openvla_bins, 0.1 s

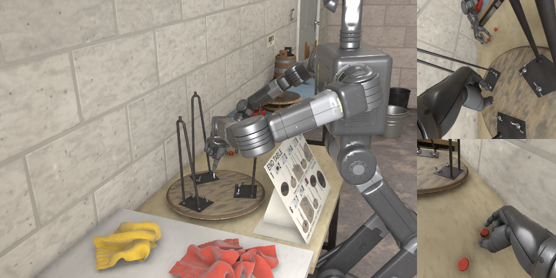R 108 59 2004, 14 99 1, -96 14 -23, 19, tips 15 23 125, 15 70 125, 7 44 74, -9 40 66, -21 39 59. L 24 95 1590, -23 89 38, -7 38 -92, 7, tips 15 -31 124, 15 -62 125, 6 -43 75, -10 -40 66, -21 -39 59. Base. Camera 818, -4 -93 -37

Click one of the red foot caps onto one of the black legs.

128 128 128 128 128 128 45 128 131 128 128 127 128 128 128 128 128 128 128 128 128 128 128 128 128 128 128 128 20 128 128 128 128 128 128 128 128 128 128 128 128 128 128 128 128 128 128
